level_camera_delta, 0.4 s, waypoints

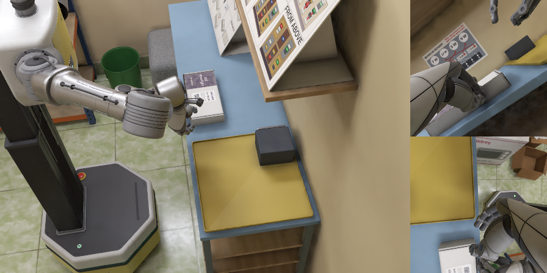R -119 1228 1100, 36 64 68, -39 76 -52, 39, tips 14 23 134, 25 78 135, 7 79 135, -12 79 131. L -168 1343 1259, 65 75 6, -75 66 -6, 0, tips 18 -49 133, 25 -56 136, 7 -52 133, -11 -55 132. Base. Camera 2170, -5 77 64, 100 6 0

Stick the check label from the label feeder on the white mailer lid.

R500500500500500500501t500500500i500500500m500499500r500499500 L484490502499500502500t503473486i495520490m499505497r500500500 B500500500
